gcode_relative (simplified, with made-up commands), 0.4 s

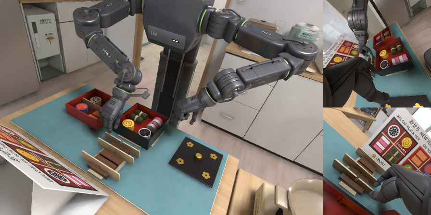R 541 57 799, 0 0 -100, 100 0 0, 5, tips 13 27 105, 13 52 106, 5 36 63, -8 33 55, -18 33 50. L 418 260 871, 0 0 -100, -43 90 0, 37, tips 13 -5 105, 12 -73 105, 5 -36 62, -8 -34 55, -18 -33 50. Base. Camera 927 381 1281, -75 -31 -59, -48 86 17

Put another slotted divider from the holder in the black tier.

T1 G91 G1 X4.3 Y10.4 Z-1.8 A0.0 B0.0 C0.0 S5.4
